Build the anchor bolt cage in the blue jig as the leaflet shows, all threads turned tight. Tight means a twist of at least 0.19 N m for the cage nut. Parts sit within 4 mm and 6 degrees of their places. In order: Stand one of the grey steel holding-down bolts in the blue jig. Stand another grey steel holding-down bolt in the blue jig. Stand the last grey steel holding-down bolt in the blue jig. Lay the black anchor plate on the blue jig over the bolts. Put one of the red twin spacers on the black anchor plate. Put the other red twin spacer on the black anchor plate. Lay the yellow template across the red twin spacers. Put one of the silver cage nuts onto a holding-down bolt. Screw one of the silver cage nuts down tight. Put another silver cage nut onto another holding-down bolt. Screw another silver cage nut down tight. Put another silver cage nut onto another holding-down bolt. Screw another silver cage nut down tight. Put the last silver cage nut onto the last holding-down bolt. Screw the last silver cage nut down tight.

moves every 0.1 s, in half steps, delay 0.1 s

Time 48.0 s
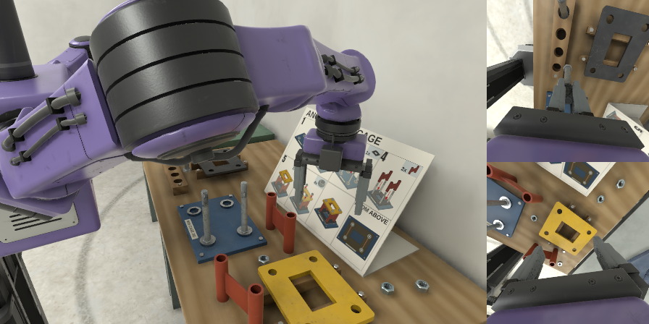C526 R536581373500600500592500461094e488512305 L453596486499600501593501538015e377529518

L624514366e673472440
L622512368e661480428
L612510376e644490421
L589514400
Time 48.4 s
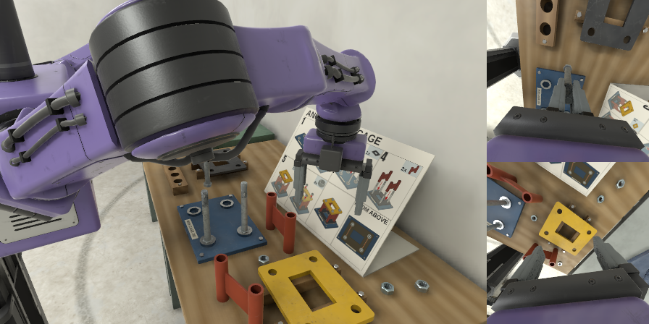C526 R536581373500600500592500461094e488512305 L474599464499600501593501538015e410523507

L563516429
L536514458
hold
hold
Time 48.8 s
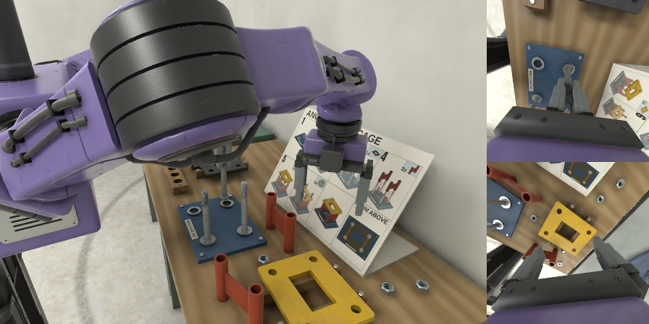C526 R536581372500600500592500461094e488512305 L484601452499600500593500538015e420523500

hold
hold
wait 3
L500500502
L500504502
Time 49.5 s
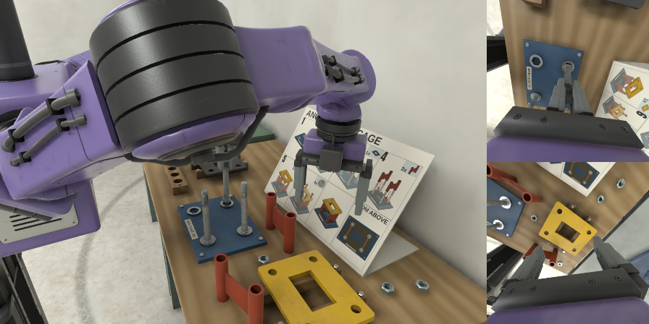C526 R536581373500600500592500461094e488512305 L485601452500600500593500538015e420523500

L502510502
L502512502
L500512502
L500512502
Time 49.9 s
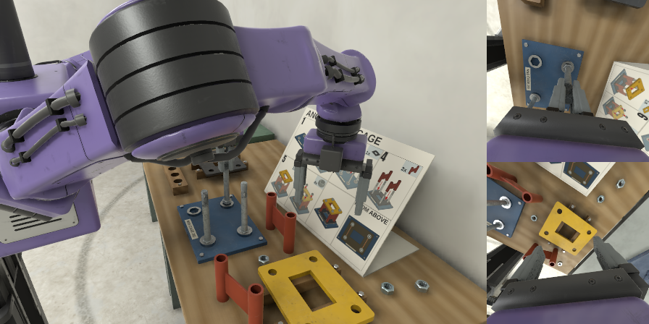C526 R536581373500600500592500461094e488512305 L485603452500600500593500538015e420524500

L500512500
L500514500
L500514500
L500514500
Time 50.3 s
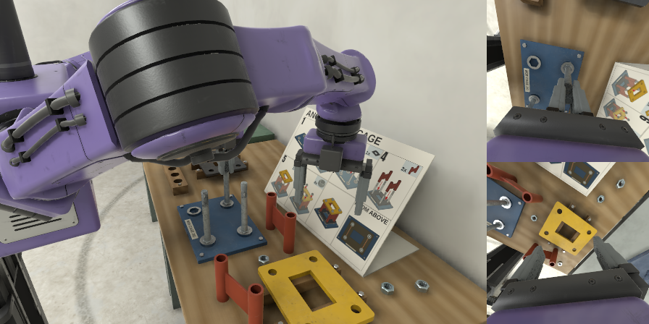C526 R536581373500600500592500461094e488512305 L485606452500600500593500538015e421525500

L500510500
L500498500
hold
hold
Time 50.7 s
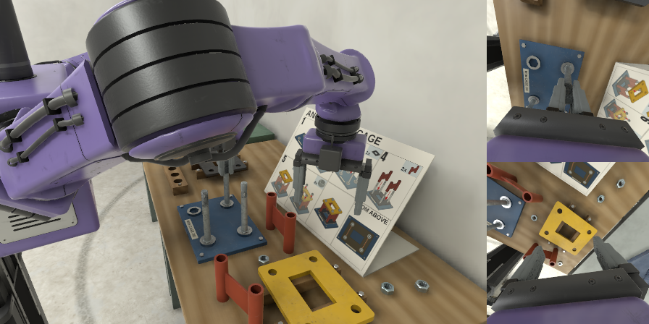C526 R536581373500600500592500461094e488512305 L485606452500600500593500538015e421525500

hold
hold
hold
L500498500500500500519
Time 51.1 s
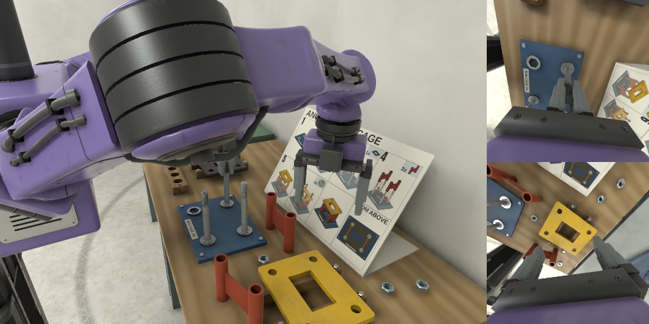C526 R536581373500600500592500461094e488512305 L485606452500600500593500538015e421525500

L500500500
hold
hold
hold
hold
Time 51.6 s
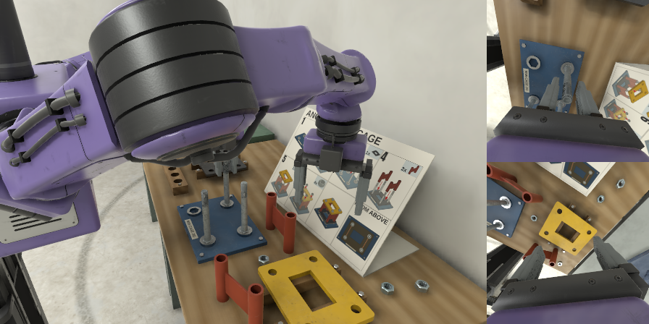C526 R536581373500600500592500461094e488512305 L485606452500600500593500538034e421525500

hold
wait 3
L500494500
L500468500
L498436500
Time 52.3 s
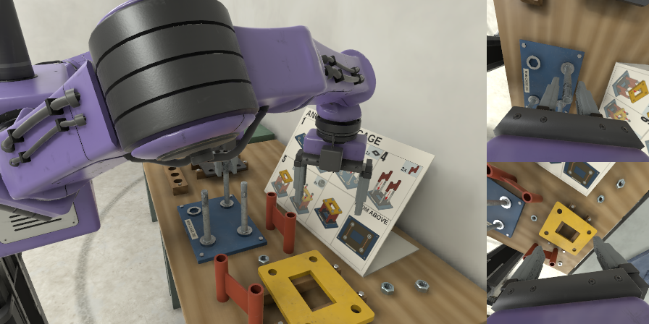C526 R536581373500600500592500461094e488512305 L485605452500600500593500538034e421525500

L494402506500500498500e472456503
L485388517e458452510
L462410544e437466529
L435444573e414484548
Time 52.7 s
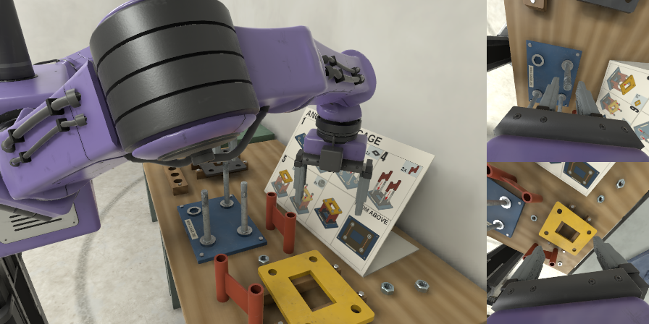C526 R536581372500600500592500461094e488512305 L484591454501600500593499538034e415518501

L411480602e385506568
L396500621e365524573
L386510632e351540569
L382516634e343552560
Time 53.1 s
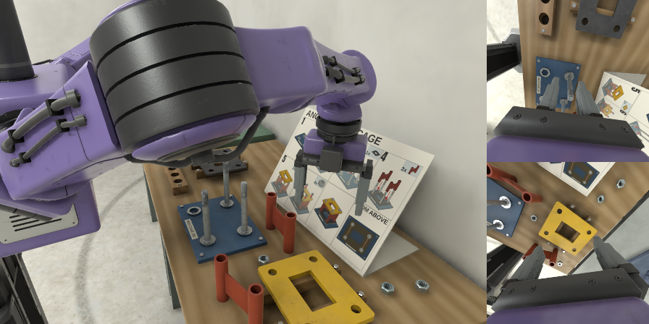C526 R536581373500600500592500461094e488512305 L473587466501600500593499538034e402518509

L380516634e338564546
L380518634e337574530
L380518636e340584514
L380518636e348590497
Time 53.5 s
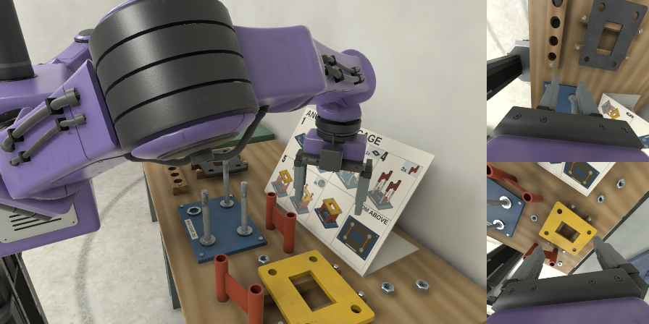C526 R536581373500600500592500461094e488512305 L453589490501600500593499538034e370531518

L384518632
L392518621
L413516598
L435512571
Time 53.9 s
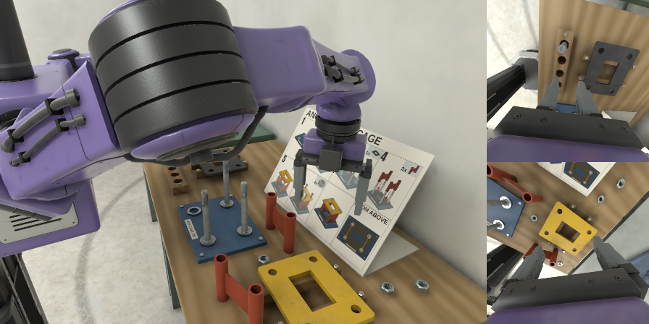C526 R536581373500600500592500461094e488512305 L437591508501600499593499538034e353542516

L462508544
hold
L492502508
hold
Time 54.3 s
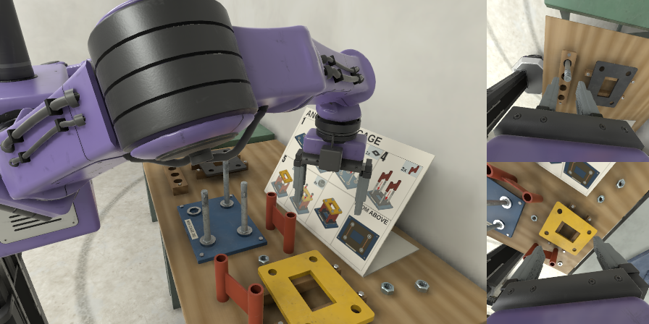C526 R536581373500600500592500461094e488512305 L429592517501600500593499538034e345549513

hold
hold
hold
L500522500
L500544500
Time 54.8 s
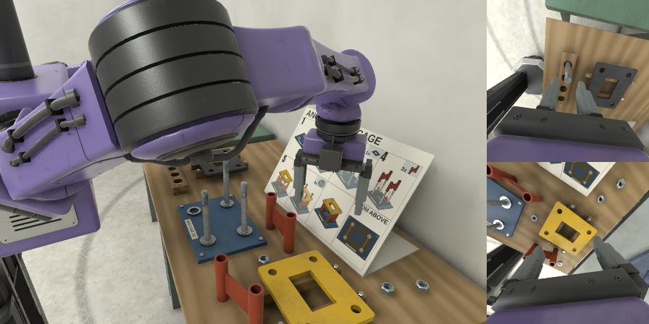C526 R536581373500600500592500461094e488512305 L429593517500600500593500538034e345549513

L498566500
L498572500
L498570502
L500560500
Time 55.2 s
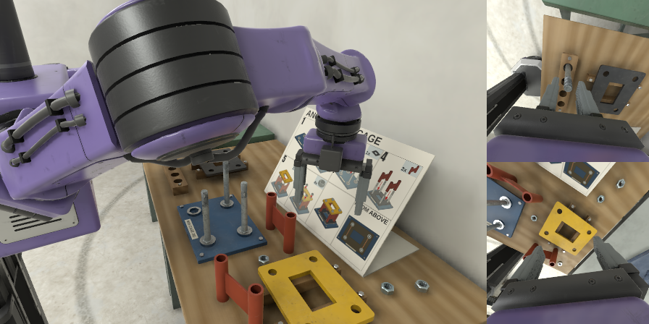C526 R536581373500600500592500461094e488512305 L428602517500600500593500538034e345550513

L500542500
hold
hold
hold
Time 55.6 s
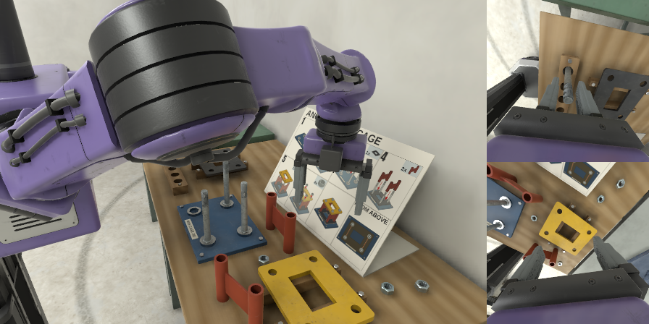C526 R536581373500600500592500461094e488512305 L428609517500600500593500538034e344550513

hold
L500500500500500500466
hold
hold
hold
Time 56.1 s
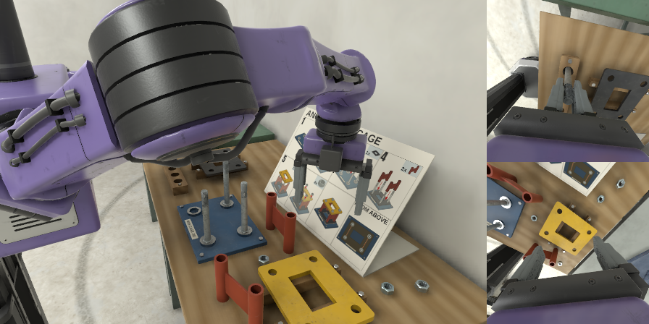C526 R536581373500600500592500461094e488512305 L428609517500600500593500538015e344550513

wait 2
L500470500
L500440498
L506410490
L511400475
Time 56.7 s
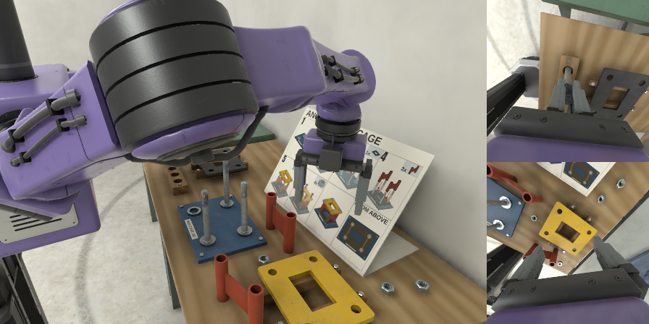C526 R536581373500600500592500461094e488512305 L428606517500600500593500538015e344550513

L525422443
L540454408
L554486377
L561506359
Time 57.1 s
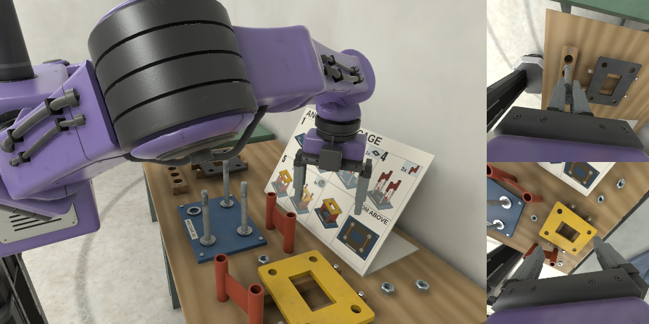C526 R536581373500600500592500461094e488512305 L433593508500600500593500538015e351544516

L565514349e609426521
L567518345
L566518341
L566518341
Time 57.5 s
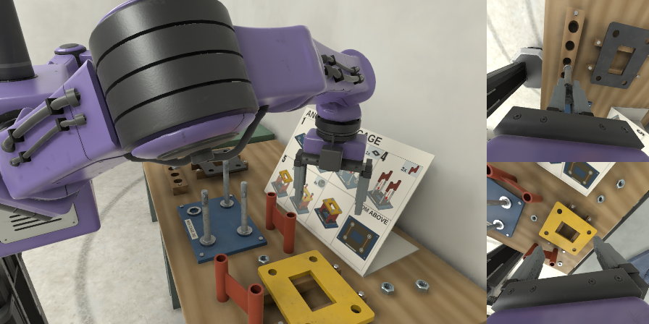C526 R536581373500600500592500461094e488512305 L443595486500600501593500538015e369531518

L566516341e667434470
L567516343e668446456
L565514347e663458442
L561514357e649468433
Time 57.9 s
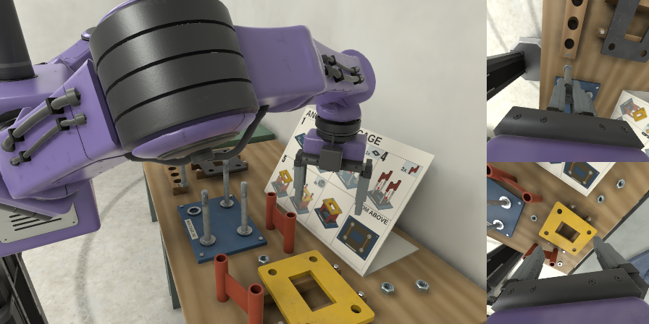C526 R536581373500600500592500461094e488512305 L454598461500600501593500538015e395522513

L549516386e617482440
L534518420
L518514455
L509508480
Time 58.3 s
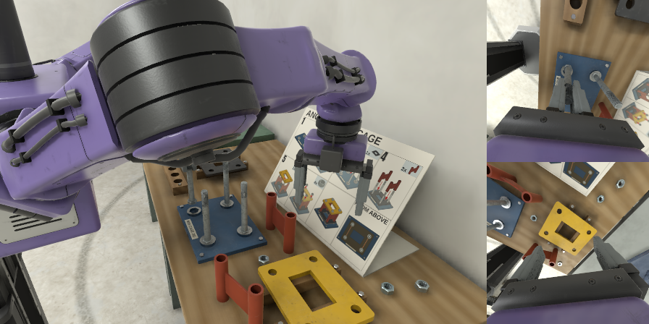C526 R536581372500600500592500461094e488512305 L461600444500600501593500538015e411519505

hold
hold
hold
hold
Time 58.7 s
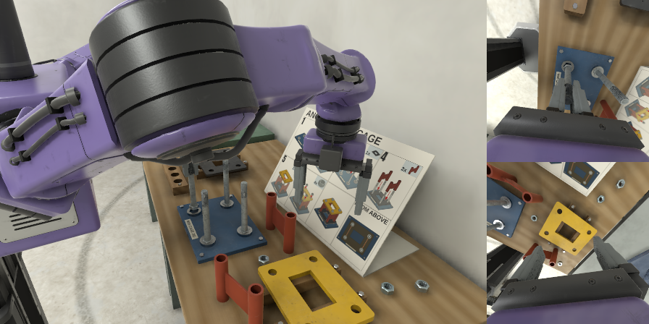C526 R536581373500600500592500461094e488512305 L462601443500600500593500538015e412519505

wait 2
L498502500
L498506502
L498510502
L498512502
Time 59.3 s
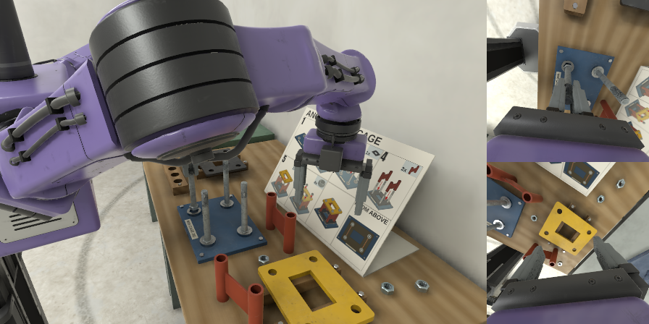C526 R536581373500600500592500461094e488512305 L462602443500600500593500538015e412520505

L500512502
L500512500
L500512500
L500512500
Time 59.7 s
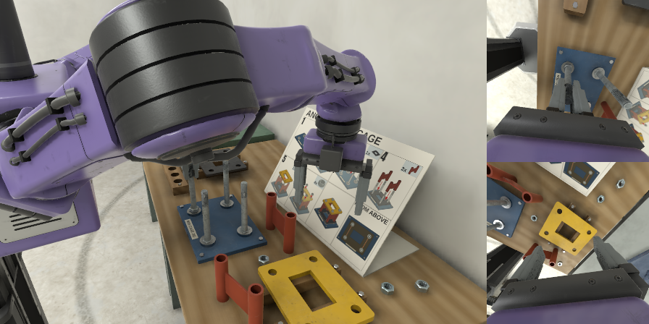C526 R536581373500600500592500461094e488512305 L462604443500600500593500538015e412521505

L500514500
L500514500
L500512500
hold
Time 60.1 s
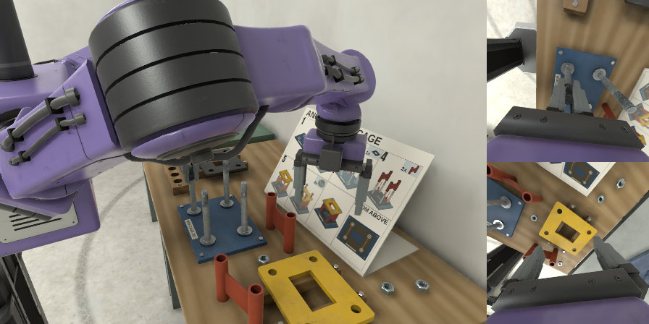C526 R536581373500600500592500461094e488512305 L462606443500600500593500538015e413521505

L500498500
hold
hold
hold
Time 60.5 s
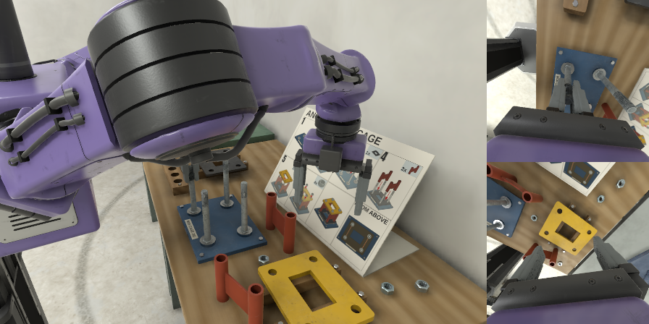C526 R536581373500600500592500461094e488512305 L462606443500600500593500538015e413521505

hold
hold
L500500500500500500519
hold
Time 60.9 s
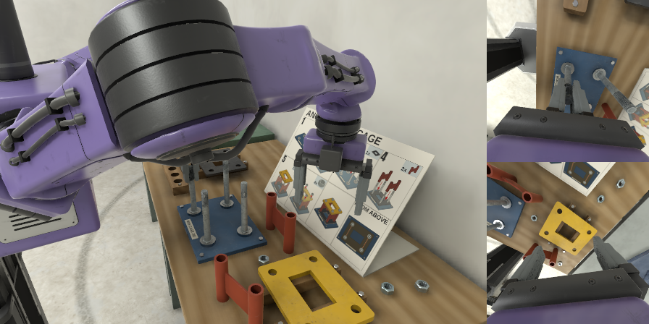C526 R536581373500600500592500461094e488512305 L462606443500600500593500538015e413521505

hold
hold
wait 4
L498470500
L498438500
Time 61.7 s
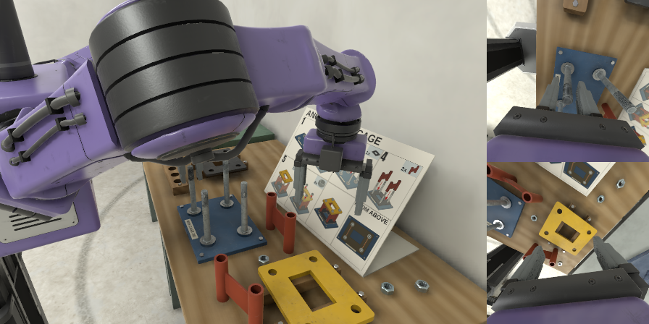C526 R536581373500600500592500461094e488512305 L462606443500600500593500538034e413521505

L500404504e468458500
L503394514e460458502
L506420540e455478514
L511458572e451502526
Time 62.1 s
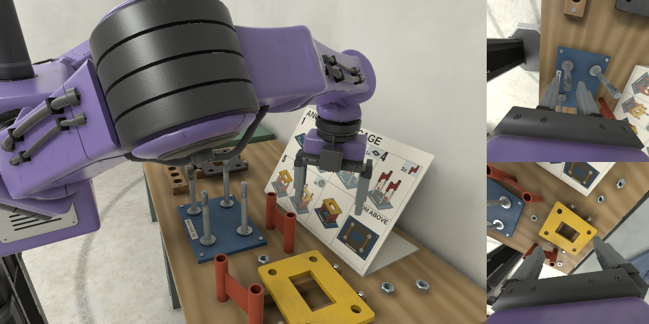C526 R536581373500600500592500461094e488512305 L462592444500600500593500538034e407515505

L519504609e448532541
L525534637500500500486e444550547
L525552653e442560547
L526558659e446560541
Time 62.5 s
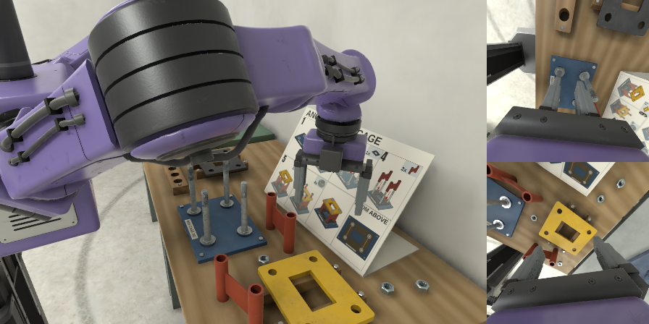C526 R536581373500600500592500461094e488512305 L465592460500600499593500538020e398521512

L526560661e455558532
L526562661e463554526
L526562663e473550519
L526562663e483546515
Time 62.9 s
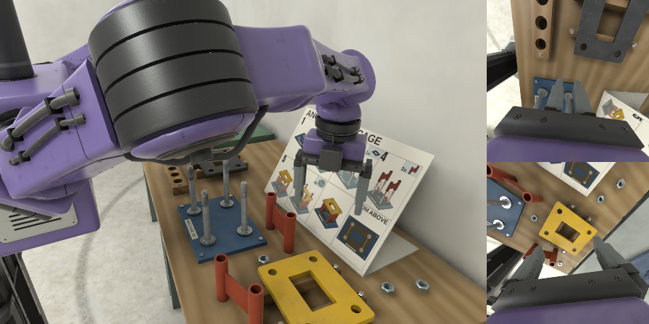C526 R536581373500600500592500461094e488512305 L468600482500600499593500538020e393527516

L526560657e492542510
L523554647
L520544617
L514532585
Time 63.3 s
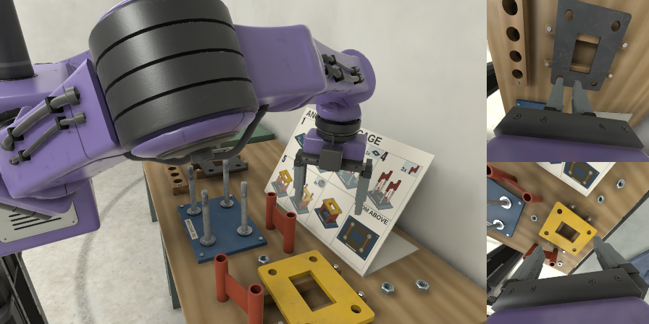C526 R536581373500600500592500461094e488512305 L472609507500600499593500538020e391534518

L510518550502500500500
hold
hold
hold
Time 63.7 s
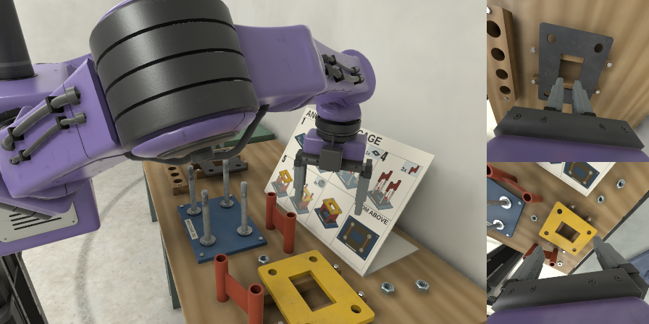C526 R536581373500600500592500461094e488512305 L474613517500600500593500538020e393537518

hold
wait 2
L500522500
L502546502
L502566502
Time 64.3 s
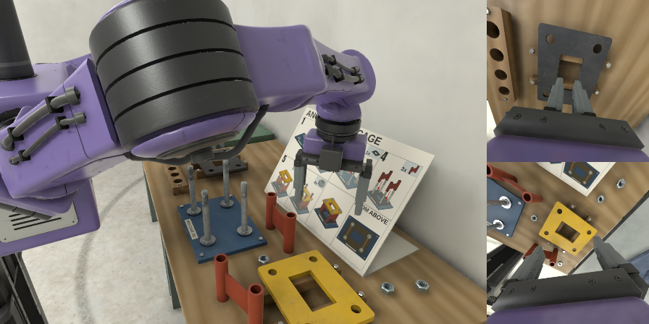C526 R536581373500600500592500461094e488512305 L474614518500600500593500538020e393537517

L502574502
L500572502e512534499
L500564500e512528497
L500544500e504524500
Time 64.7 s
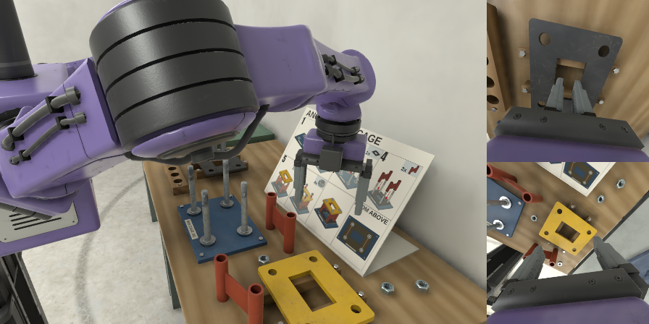C526 R536581373500600500592500461094e488512305 L474626518500600500593500538020e396542517

L500524500500500498530e504514500
L500506500e502500500
L500500500e502498500
L500498500e500496500
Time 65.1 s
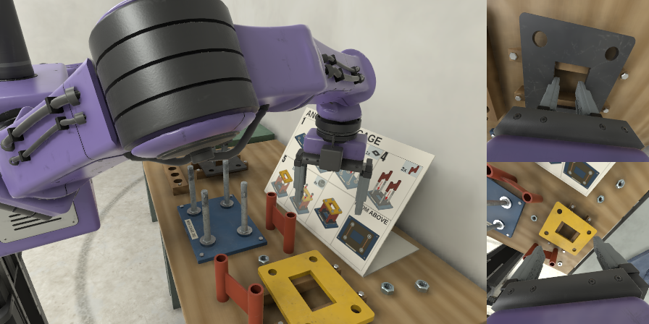C526 R536581373500600500592500461094e488512305 L474630518500600500593500538033e396543517

Le498498500
hold
hold
hold
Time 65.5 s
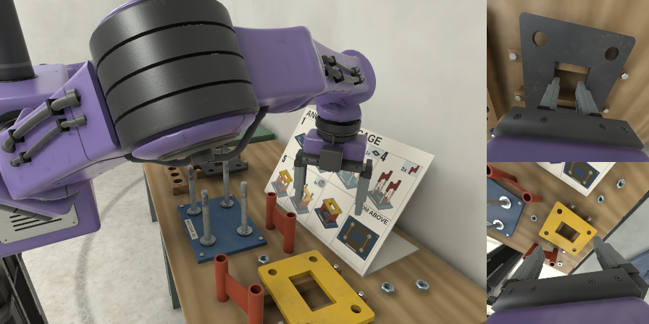C526 R536581373500600500592500461094e488512305 L474630518500600500593500538033e397543517

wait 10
L500492500
L500466498
L500434492
L504396466e482462503
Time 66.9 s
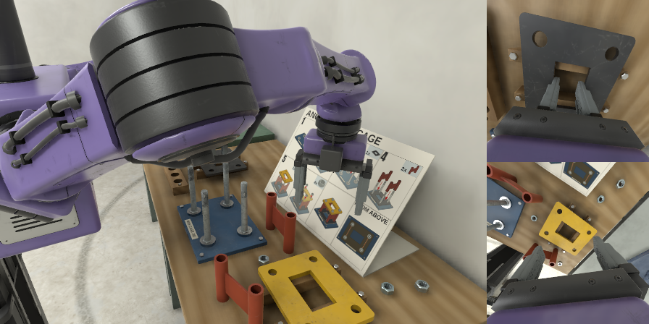C526 R536581373500600500592500461094e488512305 L474629518500600500593500538033e396542517

L505372430
L507368394
L508374369
L509382357500500500500e521438481
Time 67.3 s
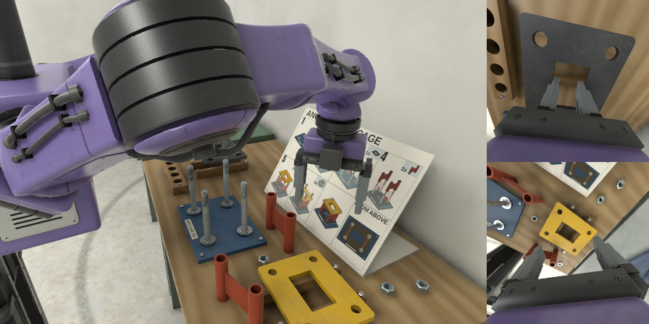C526 R536581373500600500592500461094e488512305 L475614511500600500592500538033e394536517

L509388353e527438477
L509398347e539440470
L507414348e546440464
L505438364e546454466
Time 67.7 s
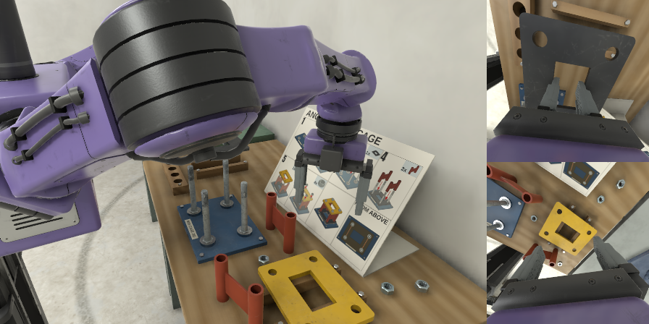C526 R536581373500600500592500461094e488512305 L477597486500600500592500539033e400525513

L504462384e545466468
L505480396e545474468
L505488394e550476464
L506490374e564474451
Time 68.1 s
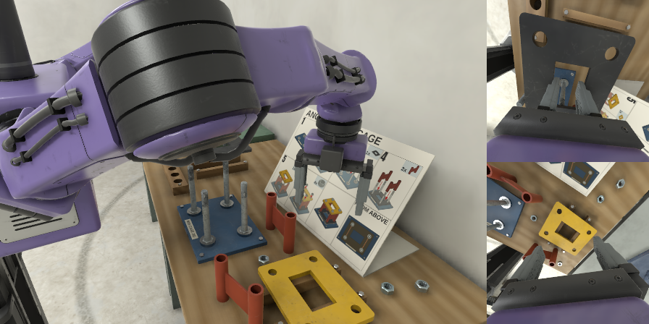C526 R536581373500600500592500461094e488512305 L478592469500600500592500538033e405521509

L507490350e575470436
L506488338e580470424
L504490342e578474418
L502498376e561484433
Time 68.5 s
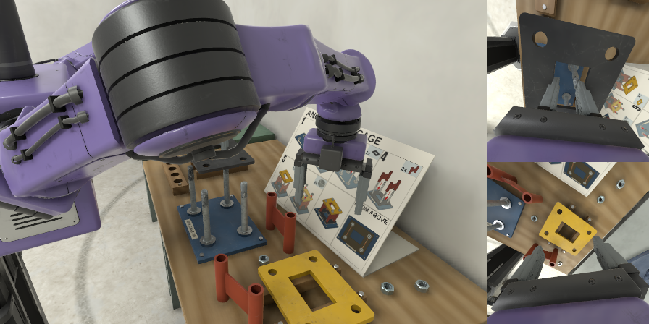C526 R536581373500600500592500461094e488512305 L480592445500600500592500538033e420516497

L502506416e544494452
L500506456e525500473
hold
hold
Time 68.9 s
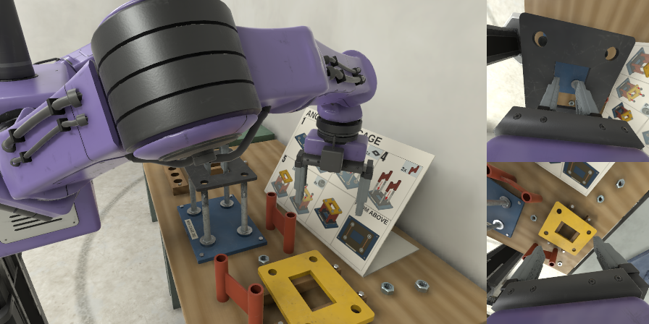C526 R536581373500600500592500461094e488512305 L480594431500600500592500538033e426516491

hold
hold
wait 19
L498492500
L496498500
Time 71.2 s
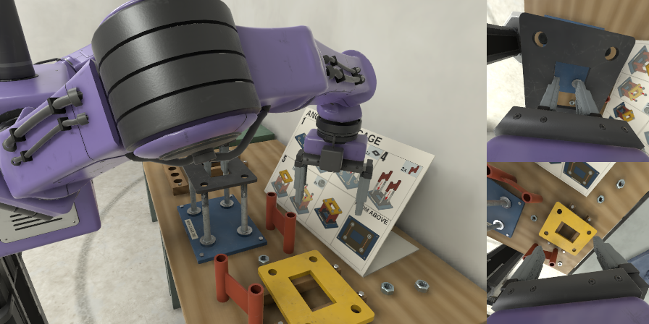C526 R536581373500600500592500461094e488512305 L480594431500600500592500538033e426516491

L496502500
L496506500
L498506500
L498506500
